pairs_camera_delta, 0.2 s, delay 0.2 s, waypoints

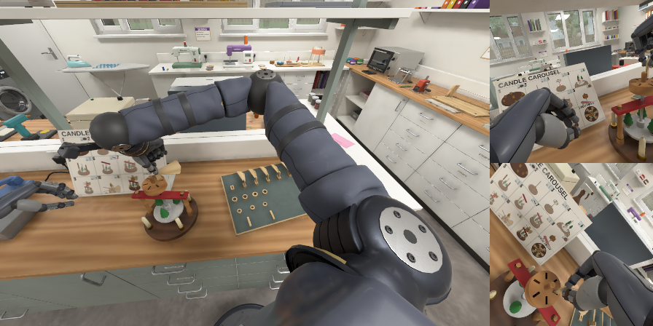R -281 18 517, 6 72 69, -33 -64 69, 0, tips 15 39 124, 17 53 126, 6 45 63, -10 43 56, -22 42 51. L -534 112 504, 53 33 78, 0 92 -39, 5, tips 15 -37 125, 21 -57 126, 4 -57 126, -12 -57 122, -28 -60 109. Base. Head -41 43. Camera 638, 0 -73 -68

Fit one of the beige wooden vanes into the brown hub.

R: position x=+2 y=+6 z=+6 rotation rx=+1.0 ry=+1.1 rz=+1.0 thumb thumb_x=+1 thumb_y=+10 thumb_z=-4 index index_x=+1 index_y=-10 index_z=-3 middle middle_x=+0 middle_y=-1 middle_z=+0 ring ring_x=+0 ring_y=-1 ring_z=+0 little little_x=+0 little_y=+0 little_z=+0 | L: position x=+0 y=+0 z=+0 grip=-1 thumb thumb_x=+0 thumb_y=+1 thumb_z=+1 index index_x=+0 index_y=+0 index_z=+0 middle middle_x=+0 middle_y=+0 middle_z=+0 ring ring_x=+0 ring_y=+0 ring_z=+0 little little_x=+0 little_y=+1 little_z=+0 | base forward=+0 left=+0 turn_left=-0.1 | head pan=+0.1 tilt=+0.0
